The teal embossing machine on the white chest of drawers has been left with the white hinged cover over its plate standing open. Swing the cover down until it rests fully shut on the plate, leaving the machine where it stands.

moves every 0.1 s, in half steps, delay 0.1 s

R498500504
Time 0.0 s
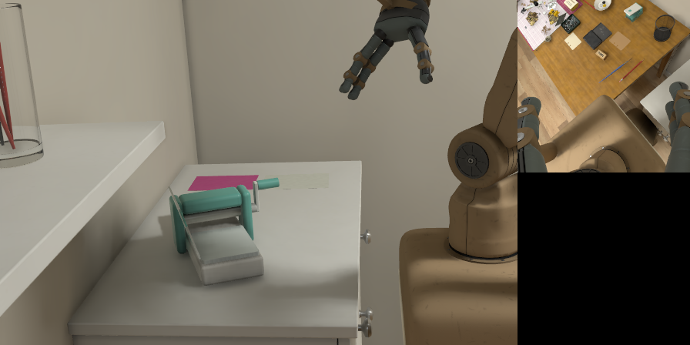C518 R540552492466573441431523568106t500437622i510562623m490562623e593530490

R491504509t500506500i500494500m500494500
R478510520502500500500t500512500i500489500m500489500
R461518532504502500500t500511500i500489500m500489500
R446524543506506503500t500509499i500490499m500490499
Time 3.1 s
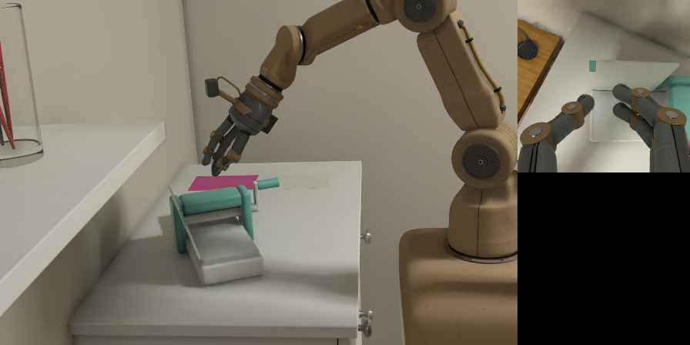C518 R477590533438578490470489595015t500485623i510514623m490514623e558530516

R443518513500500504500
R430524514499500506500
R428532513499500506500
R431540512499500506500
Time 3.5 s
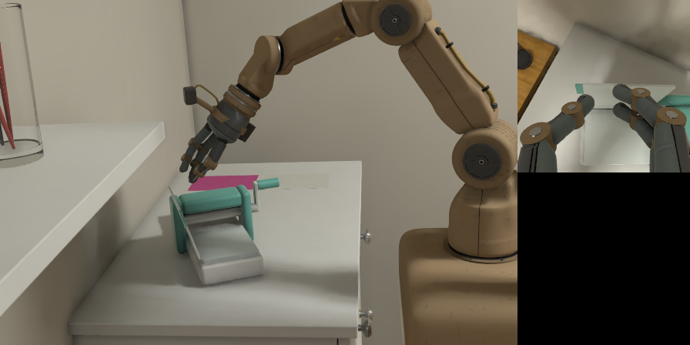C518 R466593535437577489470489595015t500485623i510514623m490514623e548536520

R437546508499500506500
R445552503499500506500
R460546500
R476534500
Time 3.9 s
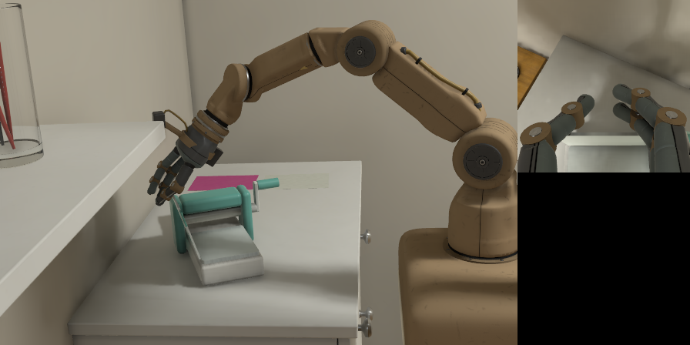C518 R452603537434574488470489595015t500485623i510514623m490514623e536547523

R500514504
R521494508
R537486512500502500500
R547488514500500498500
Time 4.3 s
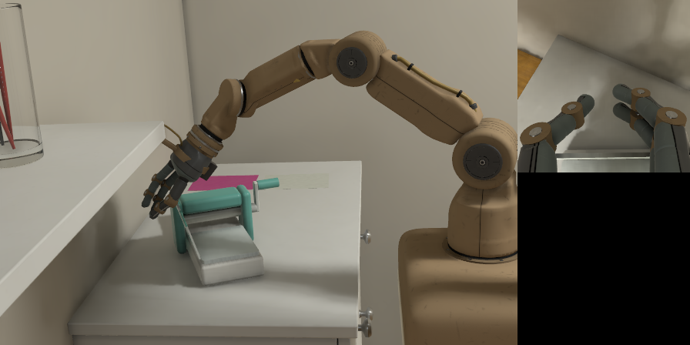C518 R451607537433574488471489595015t500485623i510514623m490514623e535548524

R555492515500500496500
R559498518
R561508518500500496500
R561518518
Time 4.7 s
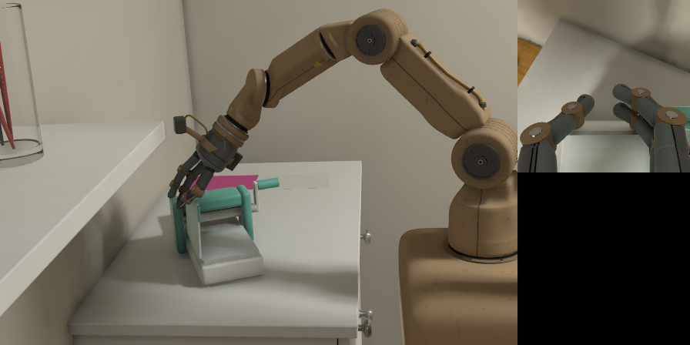C518 R463605540434575489471489595015t500485623i510514623m490514623e543541524

R557526515500500496500
R553534515500500496500
R549540515500500496500
R545544514500500496500
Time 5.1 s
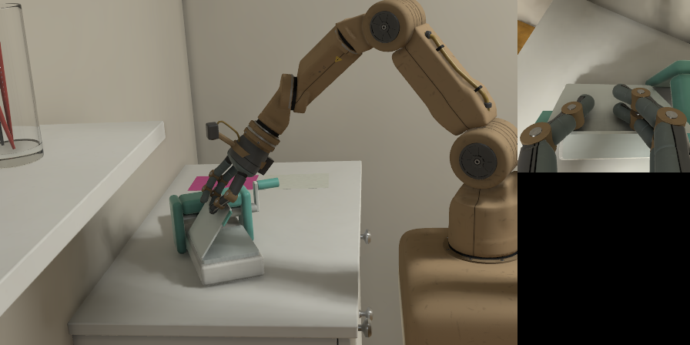C518 R475610543436576489471489595015t500485623i510514623m490514623e548537525

R535546511500500496500
R525546508
R516538505
R510528503500500498500
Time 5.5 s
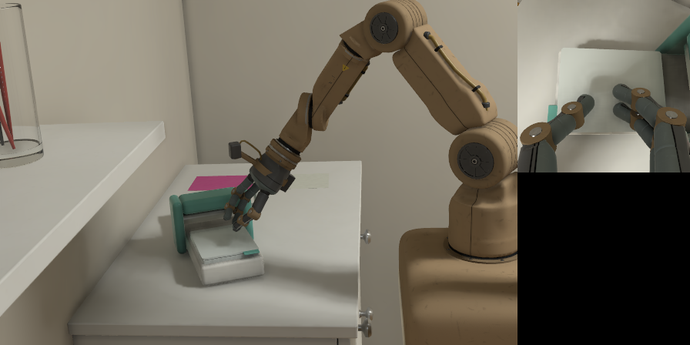C518 R484620546437577489471489595015t500485623i510514623m490514623e549539529

R506522501
R502518500
R500512502
hold
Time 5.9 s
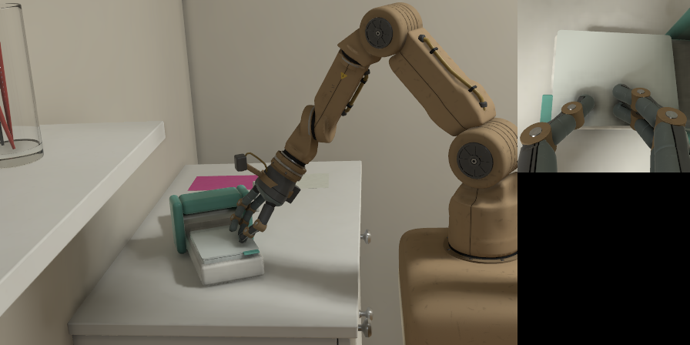C518 R485625546437577490471489595016t500485623i510514623m490515623e547540530

hold
R504490500t500494500i500506500m500506501
R508468497t500489500i500511500m500513501
R513442491t500484500i500516500m500517501
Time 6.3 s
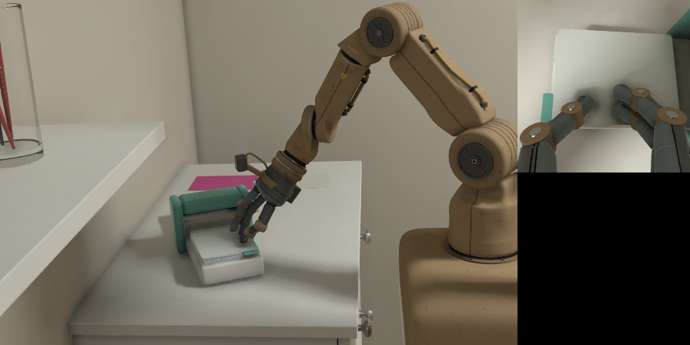C518 R486624546438578490471489595018t500483623i510515623m490516623e548540530

R519426486t500483500i500518500m500518500
R524422480t500482500i500519500m500518500
R530426479t500482500i500519500m500518500
R534432475t500481499i500519499m500518499
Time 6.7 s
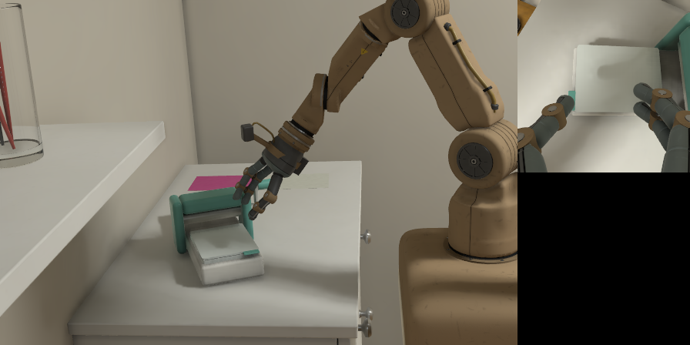C518 R491607542438578490471489595063t500461623i510538624m490539624e560530520

R536438475t500483499i500519499m500518499
R530452479t500486500i500516499m500516499
R522466484i500510500
R511482493t500494500
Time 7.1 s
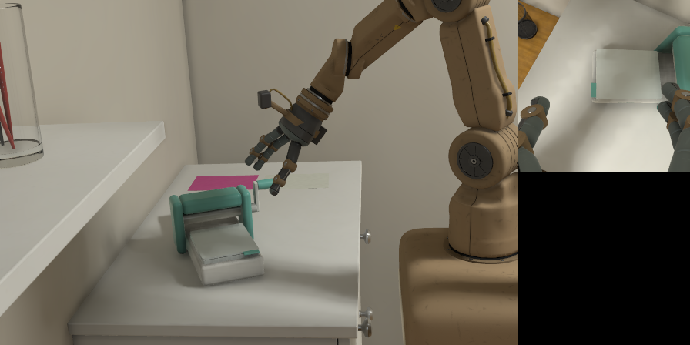C518 R498595537438577490471489595102t500442622i510558623m490558623e569527513

hold
hold
R498502502
hold
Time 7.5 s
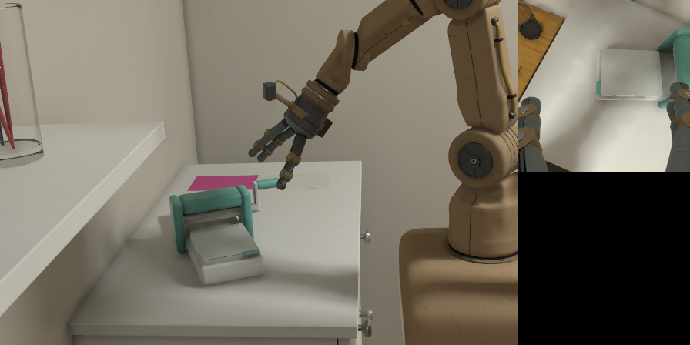C518 R499593536438578490471489595106t500436622i510563623m490563623e571526511

hold
hold
hold
hold
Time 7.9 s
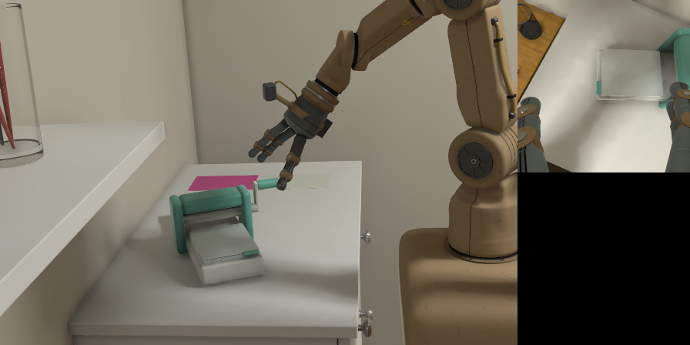C518 R499593536438578490471489595106t500436622i510563623m490563623e571526511

hold
hold
hold
